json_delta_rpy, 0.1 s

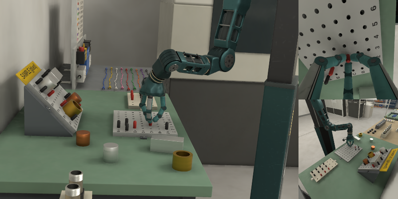R 314 270 47, 0 0 -100, -94 35 0, 12, tips 0 -14 152, 12 7 152, -13 7 152. Base. Camera -238 1686 499, 36 -90 -24, -92 -38 6

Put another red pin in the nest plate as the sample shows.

{"arm": {"position": {"x": 4.5, "y": -10.8, "z": 9.2}, "rotation": {"roll": 0.0, "pitch": 0.0, "yaw": -0.2}, "grip": 0.16}}
